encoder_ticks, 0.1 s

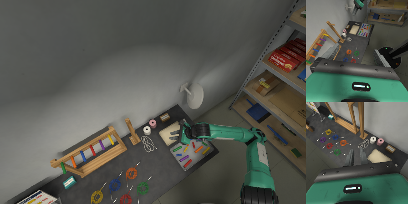R joints -29 59 47 131 -116 73 16, 462 -518 420, 72 0 -69, 1 -100 0, 19. L joints 85 20 -49 82 -65 89 -60, 596 -15 644, -21 -76 -61, -83 47 -30, 110. Torso joints 793. Camera 438 -147 1379, 16 -51 -84, -98 -21 -6
1717,2723,2588,3537,729,2879,2235,19,3011,2281,1494,2978,1304,3059,1362,110,793

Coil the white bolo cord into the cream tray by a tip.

1711,2722,2474,3524,603,2829,2334,19,3010,2281,1494,2978,1304,3059,1362,110,794
